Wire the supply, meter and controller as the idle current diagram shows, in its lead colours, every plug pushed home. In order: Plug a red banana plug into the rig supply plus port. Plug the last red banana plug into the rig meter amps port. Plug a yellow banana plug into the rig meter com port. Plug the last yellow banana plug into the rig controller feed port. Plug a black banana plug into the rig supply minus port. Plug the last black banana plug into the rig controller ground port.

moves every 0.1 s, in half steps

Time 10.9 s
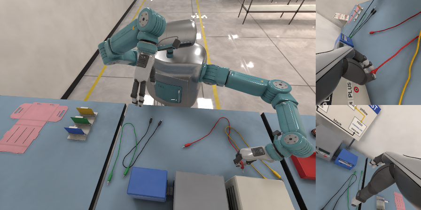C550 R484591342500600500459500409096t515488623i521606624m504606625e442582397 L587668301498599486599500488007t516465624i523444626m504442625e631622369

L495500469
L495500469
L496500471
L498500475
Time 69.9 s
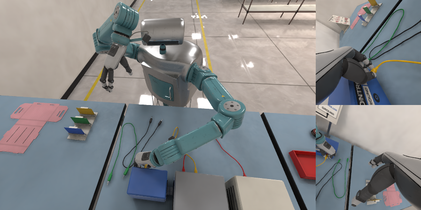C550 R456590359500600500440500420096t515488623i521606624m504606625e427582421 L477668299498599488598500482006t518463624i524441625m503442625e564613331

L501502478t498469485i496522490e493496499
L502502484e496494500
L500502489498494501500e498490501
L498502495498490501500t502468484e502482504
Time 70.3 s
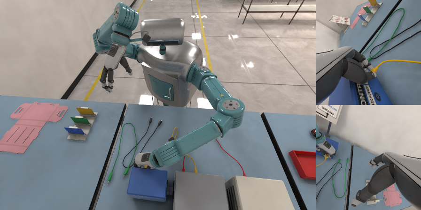C550 R456591359500600500440500420096t515488623i521606624m504606625e427582421 L477668299498599488598500482006t518463624i521441625m503441625e563611331

L498500495498492501500
hold
hold
hold
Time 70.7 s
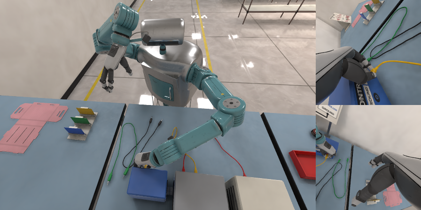C550 R456591359500600500440500420096t515488623i521606624m504606625e427582421 L477668299498599488599500485006t518463624i520441625m503441625e563610331

R495508509500486500500t500505501i500495501m500494500e476502510 L500502496t501483494i500512496m501506498
R489516520501470502500t500511501i500489501m500489500e452502525 L501502497t500501500i500501500m500501500
R480526535501450502500t500511501i500488501m500488500e420504552 Li500499500m500499500
R477534547501432502500t500513500i500488500m500488500e405506572 Lt500501500i500498500m500498500
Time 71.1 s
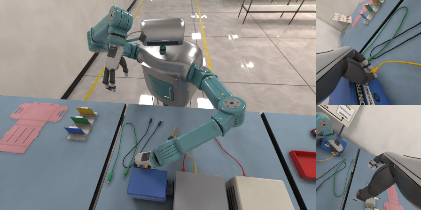C550 R454595364498600500464499407081t515499624i521594626m504595625e417583427 L477668299498599487599500486010t518465624i520440626m503440625e564610331

R475540557503422501500t500512500i500489500m500488500e402526571 L500502500t500501500i500498500m500497500
R474542560503420501500t500512500i500489500m500488500e409552557 L501498502t500502500i500497500m500497500
R474542560501420502500t500513500i500489500m500488500 L501480506t499510500i500492500m500491500
R474542560501420502500t500512500i500489500m500488500 L502460514t498510500i500494500
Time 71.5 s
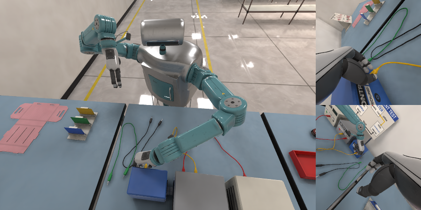C550 R448604377497600499522500402052t515513624i521580626m504581625e398592439 L477665300498599487599500486021t517470624i520434626m503434625e564609332

R474540560501418502500t500510500i500488500m500488500 L504436540t498507500m500495500
R474540560501418502500t500509500i500493500m500490500 L510418563i501499500
R474540560501418502500t500504500i500494500m500495500 L518402566t499500500
R473540558498420501500t500503500i500496500m500497500 L525396552
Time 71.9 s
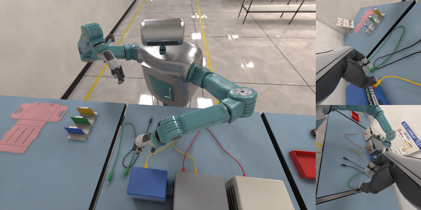C550 R443612390496600496573500431033t515523624i521570626m504570625e389608445 L480647311498599486599500486028t516475624i521432626m503431625e570601336

R473538553498424501500t500499500i500499500m500499500 L529396535m501500500
R478534549500432500500t500507499i500495499m500496499e488546512 L526402524
R483526536501450502500t500502500i500499500m500499500 L519426513
R490516522501468502500t500506499i500496499m500498499 L512454508
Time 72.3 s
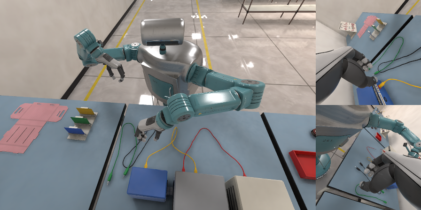C550 R439619399498600493595500468026t515526624i521567625m504567625e385618448 L485629316498599487599500486028t515475624i521432626m504431625e575594340

R495508509500484500500t500499500i500502500m500501500 L505480502
R499502503 L502494499
hold
hold
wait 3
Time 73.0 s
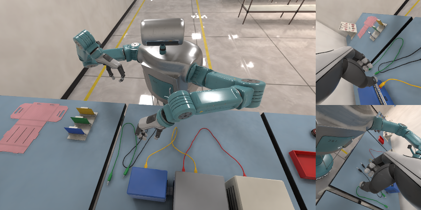C550 R438619399499600493596499472028t515525624i521569625m504568625e385619448 L485627316498599487599500486028t515475624i521432626m504431625e575593340

L502502499
hold
hold
hold
B500500502
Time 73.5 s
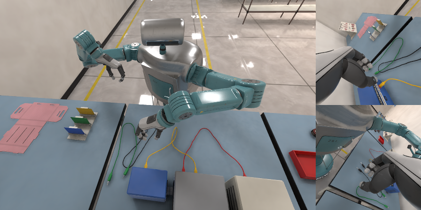C550 R438619399499600493596499472028t515525624i521569625m504568625e385619448 L485628316498599487599500486028t515475624i521432626m504431625e575593340

B500501509
B500501519
B500502529
R500500500 B500502538
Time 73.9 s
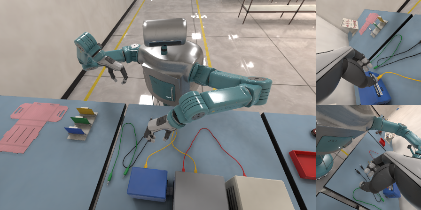C550 R442619395499600493597499477028t515525624i521569625m504568625e387619441 L494628314499599487600500491028t515475624i521432626m504431625e582593343

B500503546
B500503553
B500504560
B500504567
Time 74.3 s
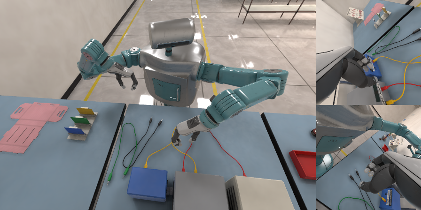C550 R455619382500600493600499493028t515525624i521569625m504568625e393619419 L519628311501599487600500507028t515475624i521432626m504431625e602593354

B500504572
B500505575
B500505577
B500505579
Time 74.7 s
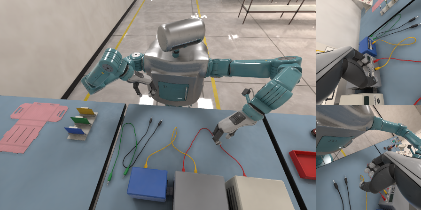C550 R481619366502600493598499519028t515525624i521569625m504568625e409619389 L561628314504599488594500533028t515475624i521432626m504431625e627593374

B500505579
B500505578
B500504575
B500504572
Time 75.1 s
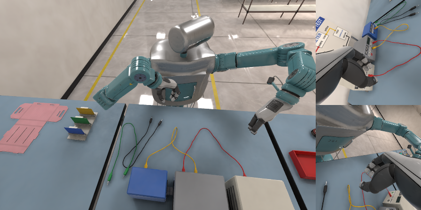C550 R507619359503600494591500542028t515525624i521569625m504568625e432619364 L597628327507599489584500554028t515475624i521432626m504431625e647593401

B500504567
B501504561
B501503554
B500503546
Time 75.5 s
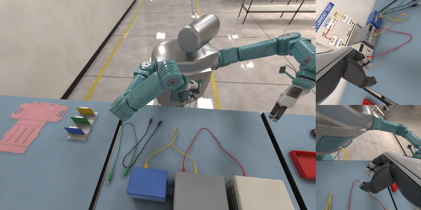C550 R528619357504600495582500557028t515525624i521569625m504568625e454619347 L622628341509599490573500569028t515475624i521432626m504431625e659593425

B500503538
B500502529
B500501520
B500500510
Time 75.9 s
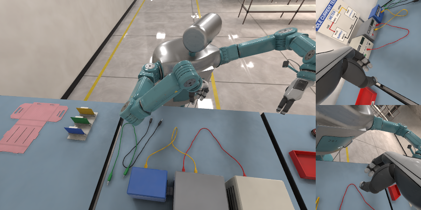C550 R537619357505600495577500564028t515525624i521569625m504568625e466619341 L632628350509599491567500574028t515475624i521432626m504431625e663593437

hold
hold
hold
hold
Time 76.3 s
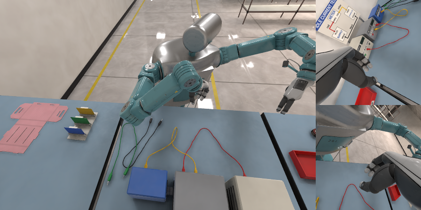C550 R537619357505600495577500564028t515525624i521569625m504568625e467619341 L632628350509599491567500574028t515475624i521432626m504431625e663593438

R490506502500488500500
R477514503500474500500
R463524505499454498500
R451532508497438499500e487524501
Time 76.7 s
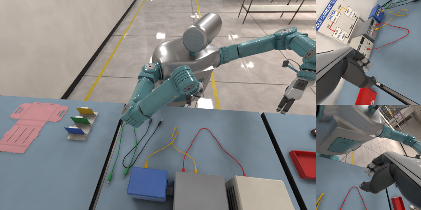C550 R531623358507600496559499581028t515525624i521569625m504568625e466623341 L632628350509599491567500574028t515475624i521432626m504431625e663593438

R445538509497430499500e480516504
R442538508499428498500e473506508
R442540508499428498500e469496509
R443542510500428500500e467488510
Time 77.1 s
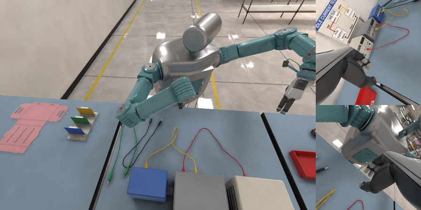C550 R521630360510599498517500599028t515525624i521569625m504568625e461625342 L632628350509599491567500574028t515475624i521432626m504431625e663593438

R445542509500428500500e465486511
R443542510501428497500e461474515
R443546510501428497500e455450522
R444548507501428497500e457432527
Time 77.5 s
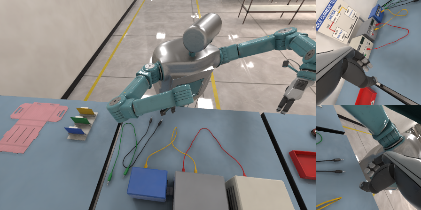C550 R507641362511599505458500591028t515525624i521569625m504568625e452619345 L632628350509599491567500574028t515475624i521432626m504431625e663593438

R444552507501428497500e462440528
R445558509502430499500e475458522
R449564509502436499500e477480517
R457564506501444497500e485498511
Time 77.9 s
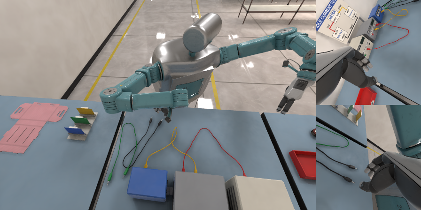C550 R496654364508599511420500560028t515525624i521569625m504568625e446609350 L632628350509599491567500574028t515475624i521432626m504431625e663593438

R473554503499462498500e487504506
R487540501500482500500e495498502
R496522502
hold
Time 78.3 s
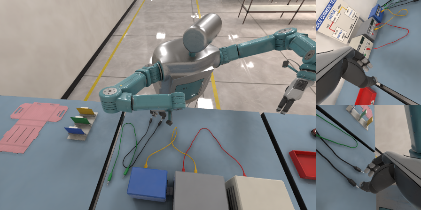C550 R493661365507599513413500550028t515525624i521569625m504568625e444610351 L632628350509599491567500574028t515475624i521432626m504431625e663594438

hold
hold
R500514500
R500528500
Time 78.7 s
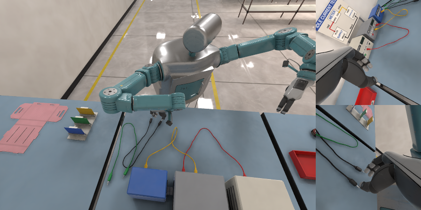C550 R493663365507599512413500550028t515525624i521569625m504568625e444610351 L632628350509599491567500574028t515475624i521432626m504431625e663594438

R498544501
R500554500
R500556500
R501548502e507518495
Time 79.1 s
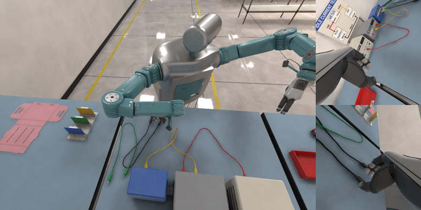C550 R493673365507599512413500550028t515525624i521569625m504568625e445616350 L632628350509599491567500574028t515475624i521432626m504431625e663594438

R501534502498498501500e505508496
R500520500
R500508500
hold
